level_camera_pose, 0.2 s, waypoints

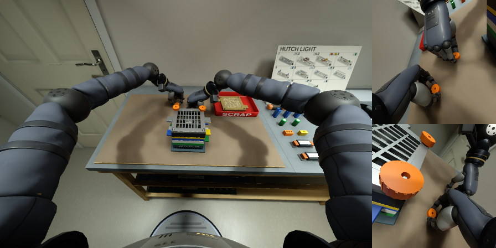R 43 441 475, 0 100 1, -96 -1 28, 10, tips 15 29 124, 16 63 125, 7 44 67, -10 40 60, -21 40 54. L -51 440 548, 0 100 0, -92 0 -39, 9, tips 15 -30 124, 16 -64 125, 7 -43 66, -10 -40 59, -21 -40 54. Base. Head 0 48. Camera 467, 0 74 67, 100 0 0
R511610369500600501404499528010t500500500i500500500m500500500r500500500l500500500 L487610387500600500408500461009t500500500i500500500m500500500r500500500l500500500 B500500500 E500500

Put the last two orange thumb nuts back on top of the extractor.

R511609369500600501404499529000t501510498i501490497m500500497r500501498l500500499 L487609387500600500408500461000t501490497i501509498m500500498r500499499l500500499
